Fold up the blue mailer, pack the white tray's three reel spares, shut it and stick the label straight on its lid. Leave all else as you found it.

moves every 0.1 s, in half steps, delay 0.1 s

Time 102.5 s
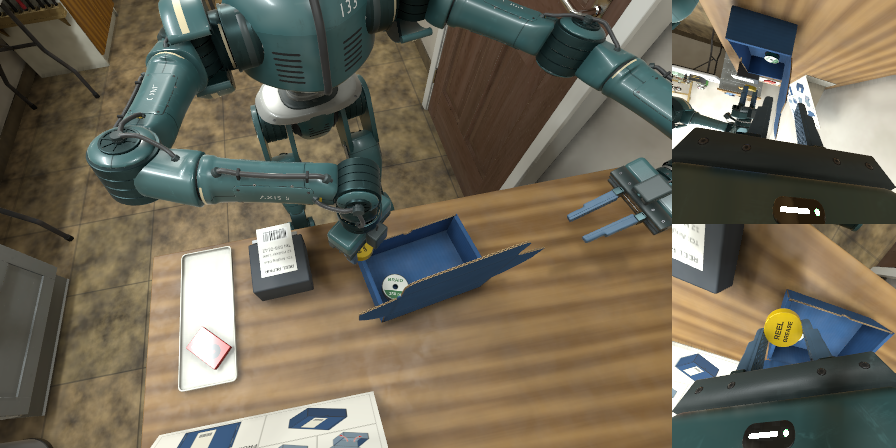C564 R507651311503600499563499577047e426587316 L593634309418550472532500405031e600608389

R607544518502502502500e616526519
R595560516500502502500
R561580509500502502500
R528592502
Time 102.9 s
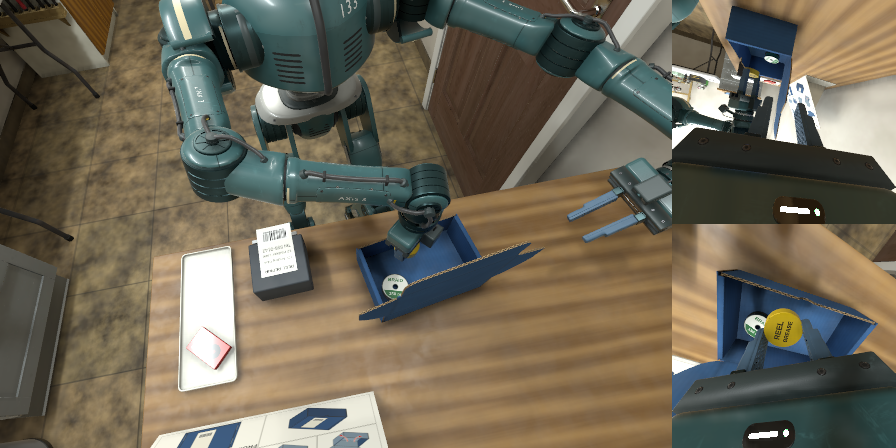C564 R529663316500600500565500576047e452594320 L593634309418550472532500405031e600608389

R507584497500500500500
R499564496e507528505
R498544498e506518503 Le498506502
R498530500
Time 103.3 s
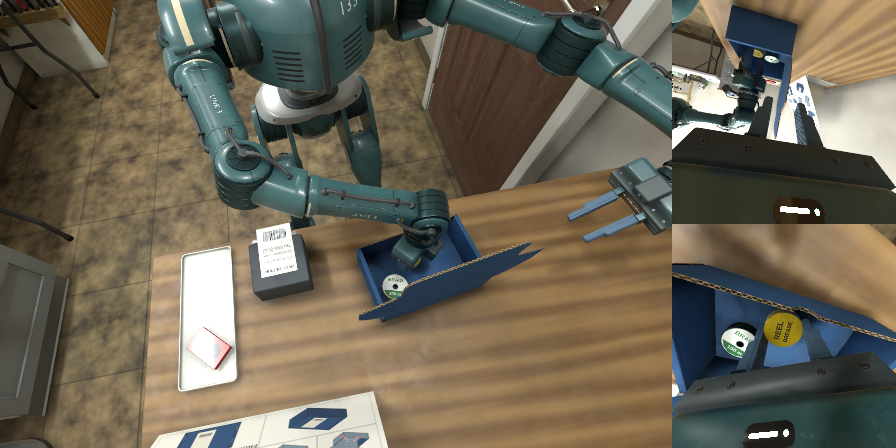C564 R531679316500600500565500576047e458604322 L593633309418550472532500405031e600607389

R498520498
R498508498
R498506500
hold
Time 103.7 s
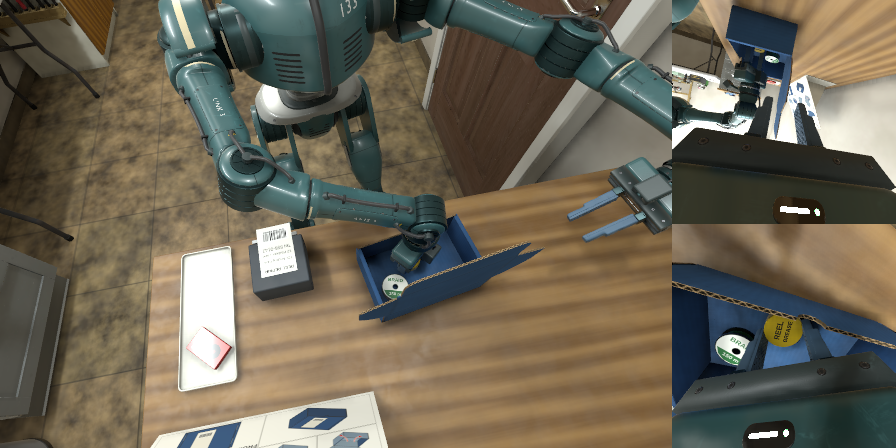C564 R531682316501600500565499576047e458606322 L593634310418550472532500405031e599609389

hold
R498506500500500502513
hold
hold
hold
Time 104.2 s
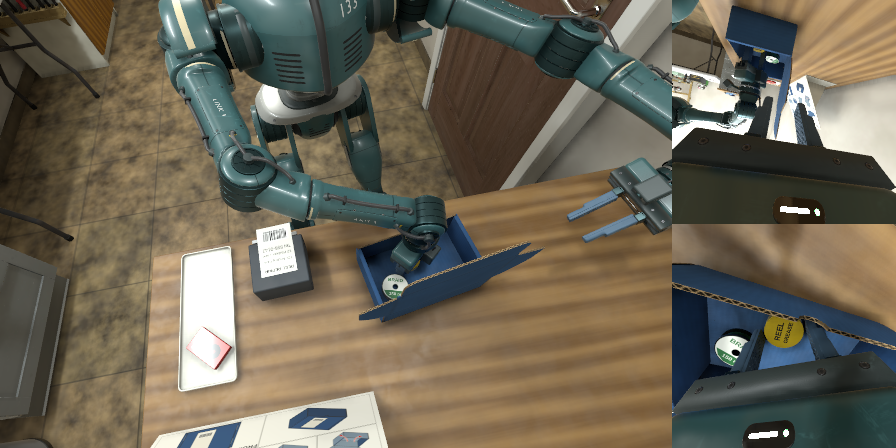C564 R531683316500600501565500576061e459607322 L593634309418550472532500405031e599609389

R500486500
R502462500
R498432500
R492404497e483446491
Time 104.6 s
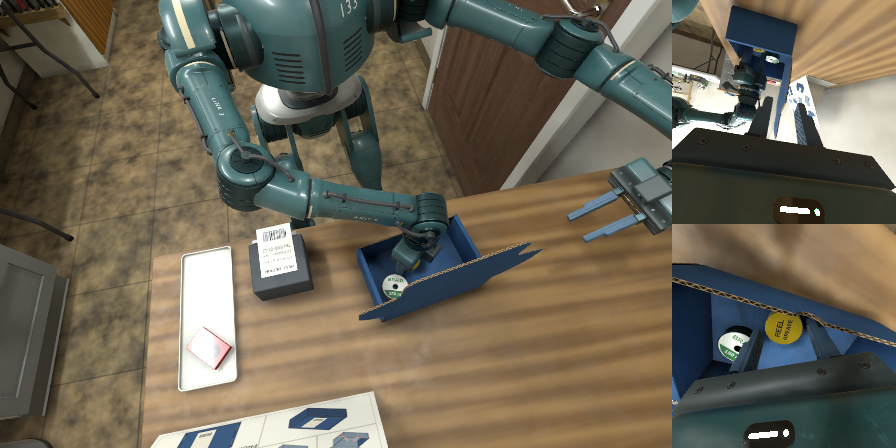C564 R531679316500600500565500576060e458605322 L593634309418550472532500405031e599609389

R470400483498500498500e460438486
R438420469497500495500e427446477
R412446455494502497510e403464476
R399466447494502497500e394474480
